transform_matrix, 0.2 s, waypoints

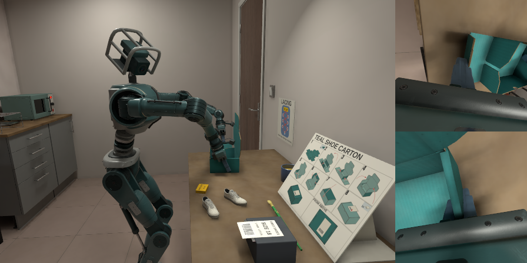R 512 -112 23, 41 -3 -91, -10 -100 -1, 9. L 545 223 63, 9 -45 -89, -14 -89 43, 0. Base. Camera 296 -1334 507, 5 97 -22, 100 -5 -3
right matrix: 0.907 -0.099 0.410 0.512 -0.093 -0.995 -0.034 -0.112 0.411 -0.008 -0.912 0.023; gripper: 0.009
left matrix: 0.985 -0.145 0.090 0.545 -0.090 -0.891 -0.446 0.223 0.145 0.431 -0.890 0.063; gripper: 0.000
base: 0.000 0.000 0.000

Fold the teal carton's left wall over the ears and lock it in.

right matrix: 0.898 -0.105 0.427 0.511 -0.098 -0.994 -0.037 -0.113 0.428 -0.008 -0.904 0.014; gripper: 0.000
left matrix: 0.988 -0.142 0.066 0.544 -0.091 -0.864 -0.495 0.208 0.127 0.483 -0.867 0.061; gripper: 0.001
